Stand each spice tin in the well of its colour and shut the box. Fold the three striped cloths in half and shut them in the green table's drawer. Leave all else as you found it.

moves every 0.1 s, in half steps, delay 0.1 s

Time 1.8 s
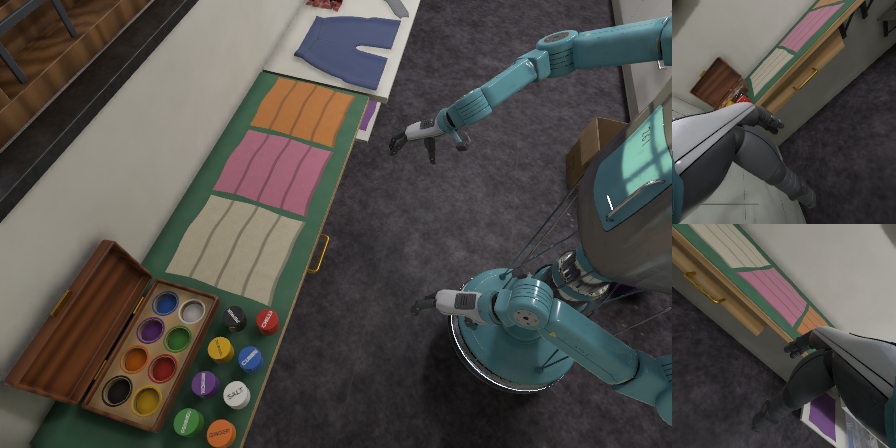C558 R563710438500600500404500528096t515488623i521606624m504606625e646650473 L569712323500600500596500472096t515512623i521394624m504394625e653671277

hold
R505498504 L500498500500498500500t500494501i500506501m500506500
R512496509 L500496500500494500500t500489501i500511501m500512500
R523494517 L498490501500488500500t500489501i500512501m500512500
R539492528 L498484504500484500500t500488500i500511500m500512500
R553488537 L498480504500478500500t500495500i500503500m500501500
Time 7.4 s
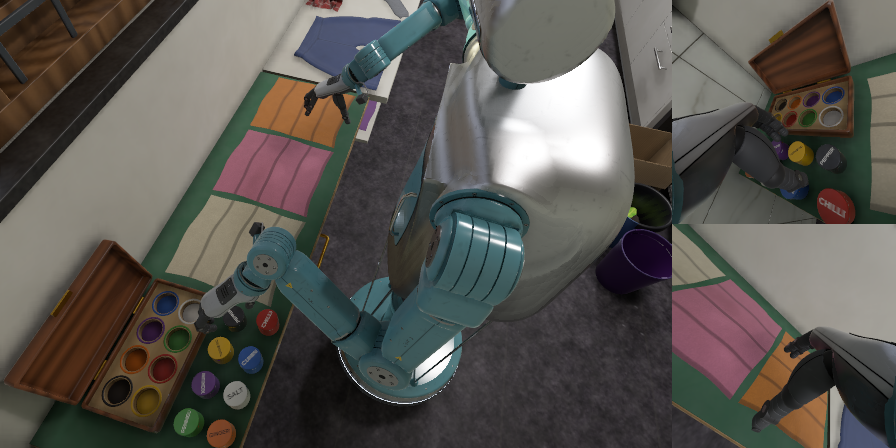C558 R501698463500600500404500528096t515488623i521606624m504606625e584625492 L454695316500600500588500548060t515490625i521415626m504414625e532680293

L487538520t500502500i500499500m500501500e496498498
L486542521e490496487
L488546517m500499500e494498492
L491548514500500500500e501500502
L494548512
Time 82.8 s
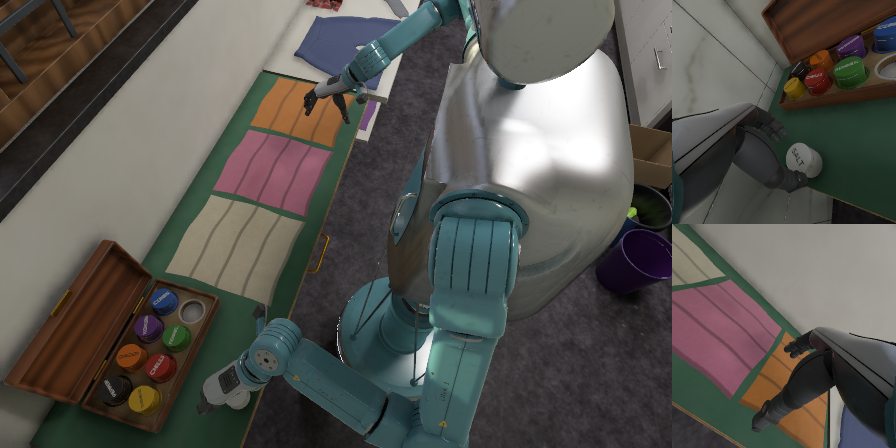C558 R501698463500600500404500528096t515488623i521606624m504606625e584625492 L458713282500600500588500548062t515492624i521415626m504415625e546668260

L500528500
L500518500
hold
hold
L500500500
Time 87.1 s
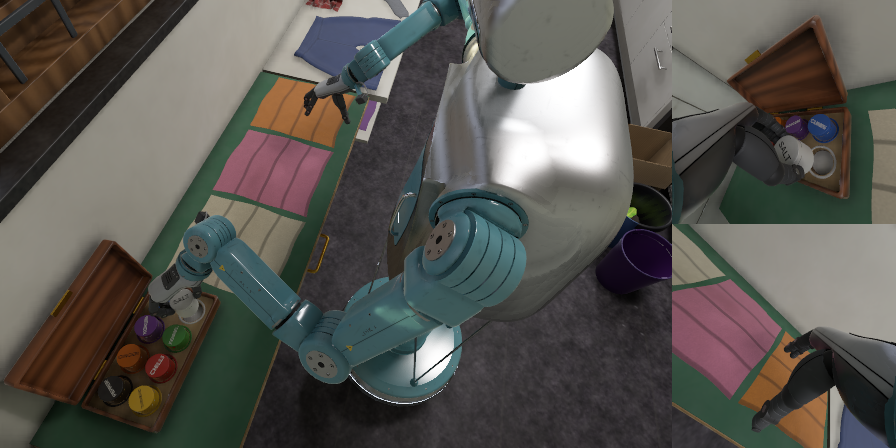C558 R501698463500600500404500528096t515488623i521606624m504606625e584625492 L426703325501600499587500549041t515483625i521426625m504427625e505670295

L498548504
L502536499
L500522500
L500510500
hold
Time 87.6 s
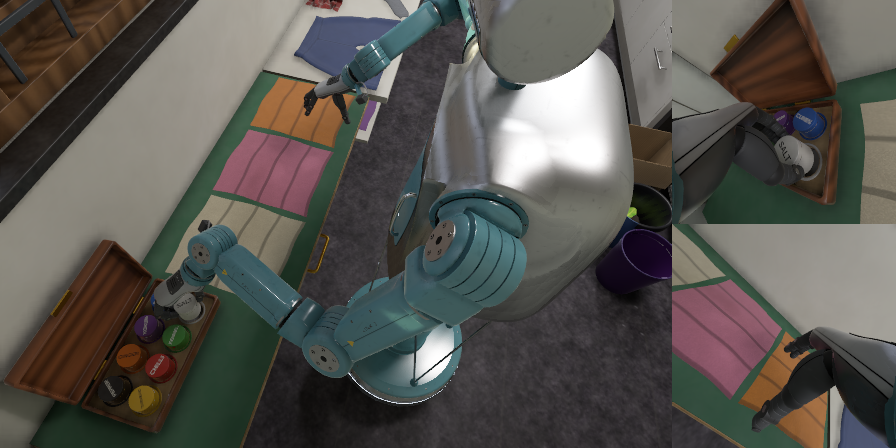C558 R501698463500600500404500528096t515488623i521606624m504606625e584625492 L426711326501600499587500549041t515483625i521426625m504427625e507671296

hold
L500500500
L500504500501502502500
L500508500e501500492
L500510500e501500492
L500512500
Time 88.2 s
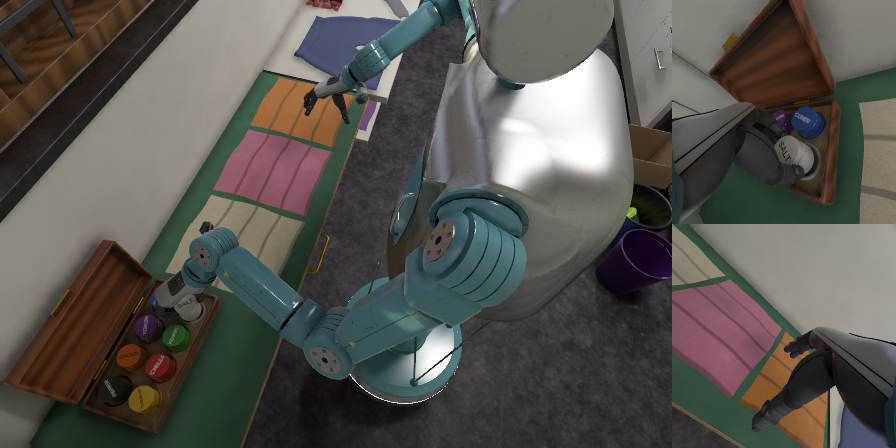C558 R501698463500600500404500528096t515488623i521606624m504606625e584625492 L426712326500600500588500548041t515483625i521426625m504427625e507671295

L500512500
L500510500
L500510500
L500510500
L500510500
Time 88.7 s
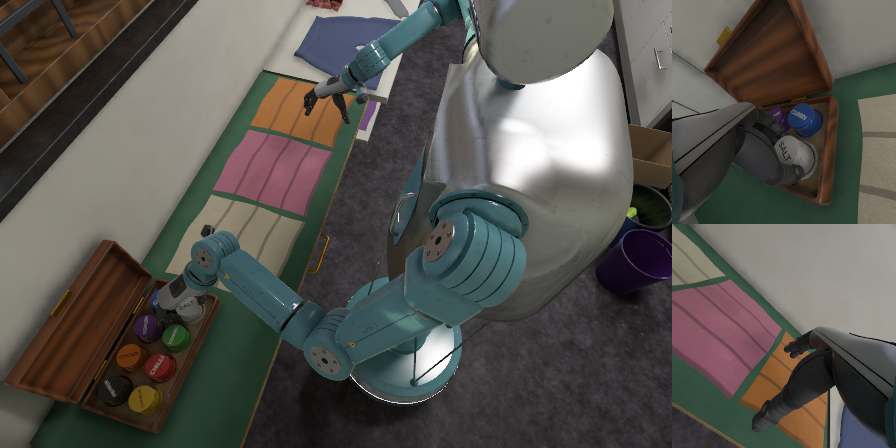C558 R501698463500600500404500528096t515488623i521606624m504606625e584625492 L426715326500600500588500548041t515483625i521426625m504427625e508671295

L500510500
L501512502
L501510502
L500500500
hold
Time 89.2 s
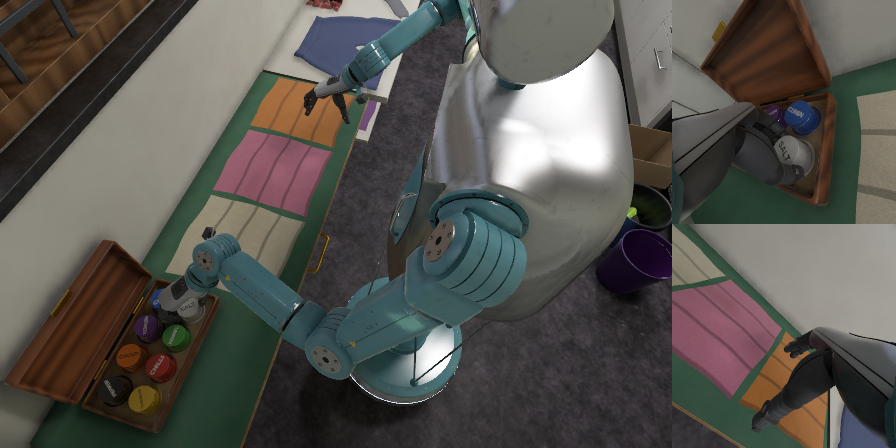C558 R502698463500600500404500528096t515488623i521606624m504606625e584625492 L426717326499600500588501548041t515483625i521426625m504427625e508672296

L500500500
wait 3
Lt501486498i500509499m500504499
L502500499t501494499i500504499m500502499
Lt500501500i500499500m500499500
Lt500501500m500499500
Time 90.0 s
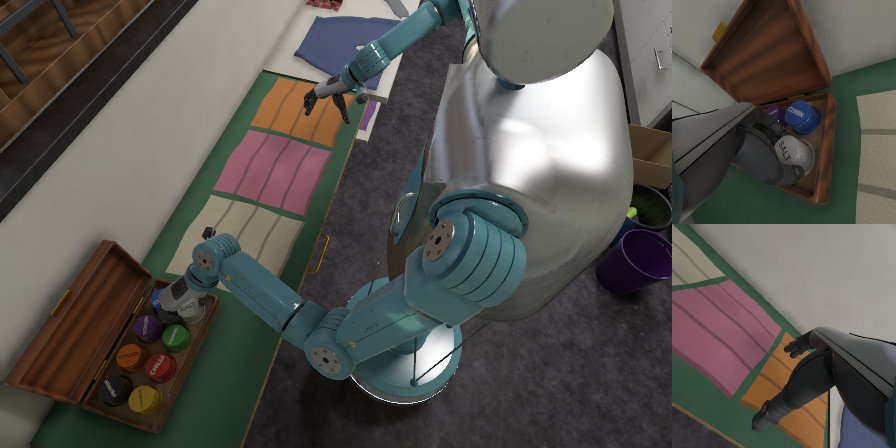C558 R501698463500600500404500528096t515488623i521606624m504606625e584625492 L426717326500600500588500548042t515483625i521426626m504426625e508672295

Lt500502500i500499500m500498500
Lt500502500i500498500m500498500
Lt500504500i500495500m500495500
Lt500508500i500490500m500490500
Lt500506500i500492500
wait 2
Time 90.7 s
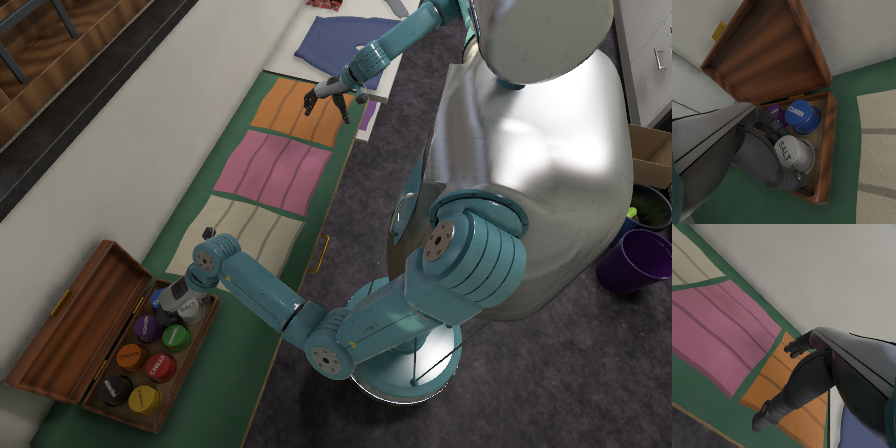C558 R501698463500600500404500528096t515488623i521606624m504606625e584625492 L426717326500600500588500548062t515492625i521415626m504414625e508672295

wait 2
L500498500
hold
L500496500
L500494500
L500490500
L500486500
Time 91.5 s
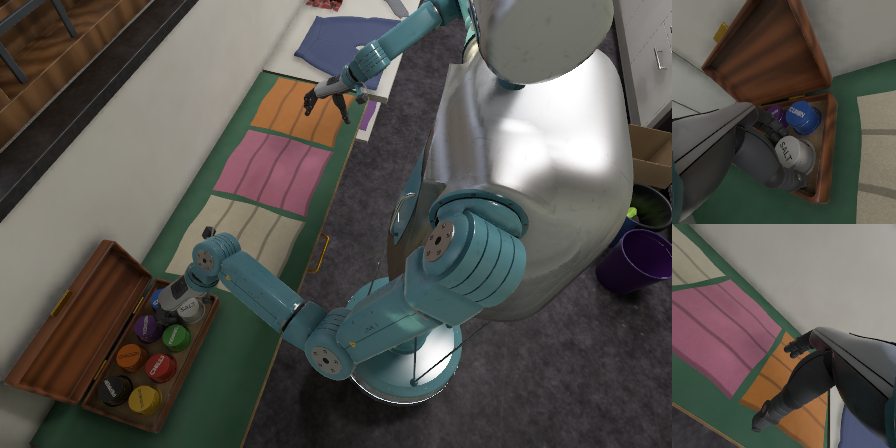C558 R501698463500600500404500528096t515488623i521606624m504606625e584625492 L426716326500600500588500548062t515492625i521415626m504414625e508672295

L500474500
L500462500
L500456500
L500458500
L500472500
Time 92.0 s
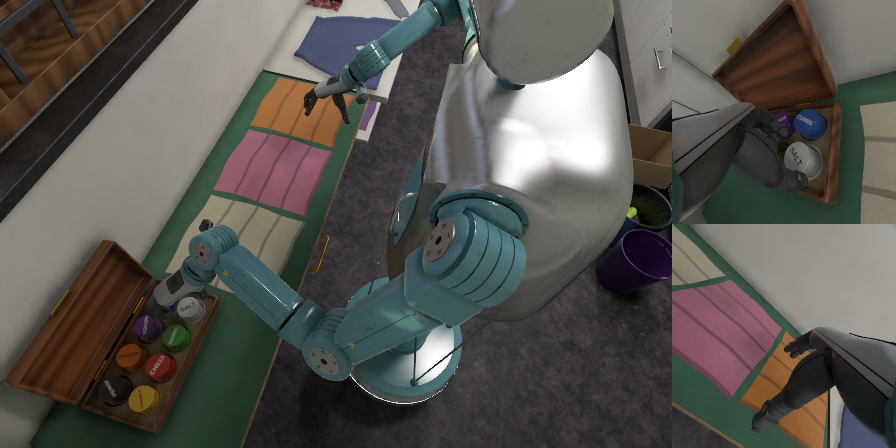C558 R501698463500600500404500528096t515488623i521606624m504606625e584625492 L426707326500600500588500548062t515492625i521415626m504414625e507671295

L500488500
hold
hold
L494492495501506504500t500498500i500501500m500502500
L488482491499510508500t500493500i500507500m500507500
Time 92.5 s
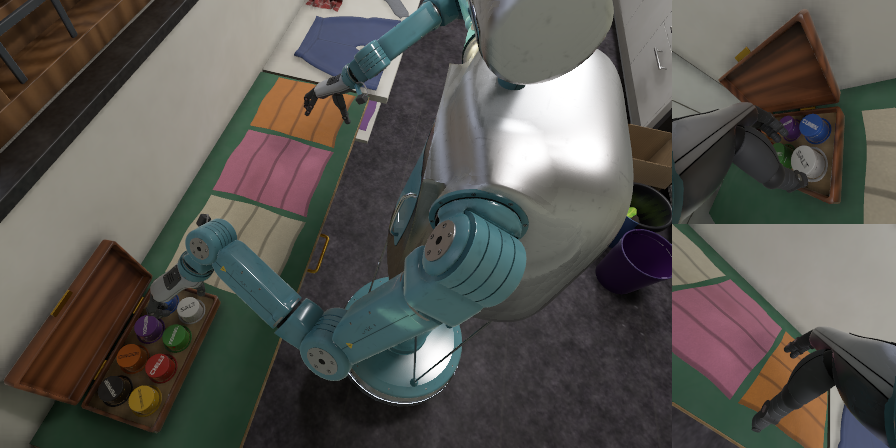C558 R501698463500600500404500528096t515488623i521606624m504606625e584625492 L426704326499600500588501547062t515492625i521415626m504414625e506670294

L482472486496516515500m500508500
L477466483496520518500i500502500m500501500
L474464479497522520500t500500499i500501500m500501500
L476464478496522521500t500497500i500505500m500505500
L476462478496522521500t500496500m500505500
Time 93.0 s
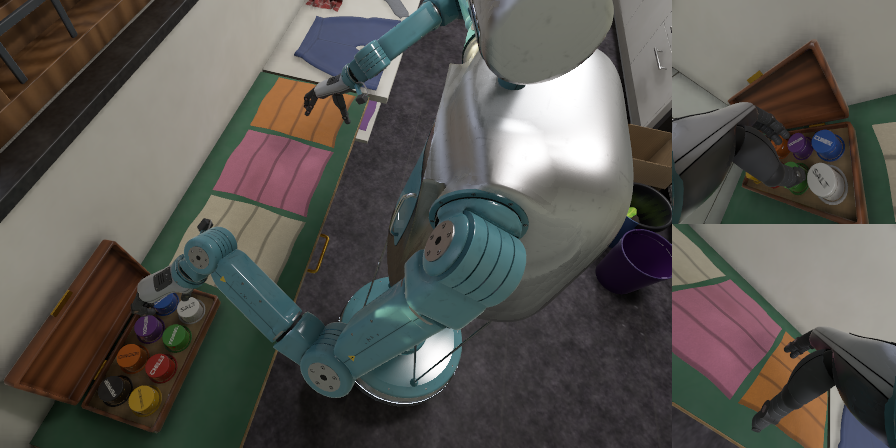C558 R501698463500600500404500528096t515488623i521606624m504606625e584625492 L420697322486599499593513534051t515486624i521420626m504420625e507669287

L473462478499522521500m500504500
L473464478497522520500i500503500m500501500e503482450
L474464479496522521500t500492499i500506499m500503499
L474462479496522521500t500499500i500501500m500501500
L476464478497522520500t499500500i500498500
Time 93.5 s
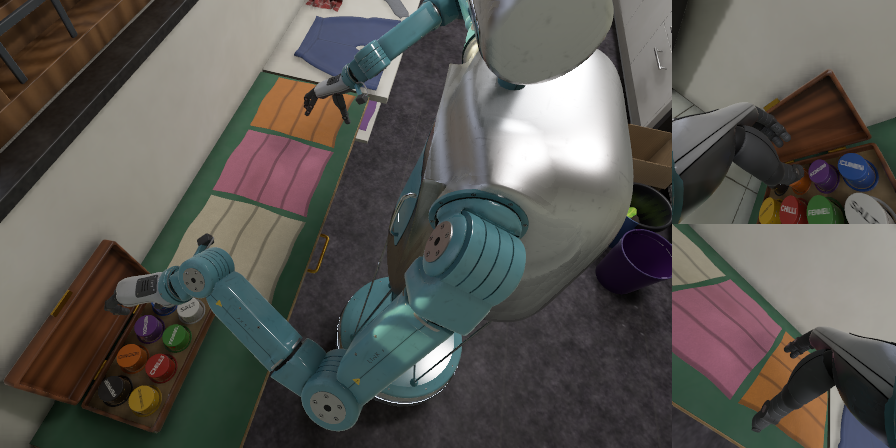C558 R501698463500600500404500528096t515488623i521606624m504606625e584625492 L412685316465594500593534511036t515479624i521429625m504427625e508664273

L476466481497522520500t500502500i500497500
L474470482497522522500
L475476484497522522500
L472480486497522520500
L453480491500520517500
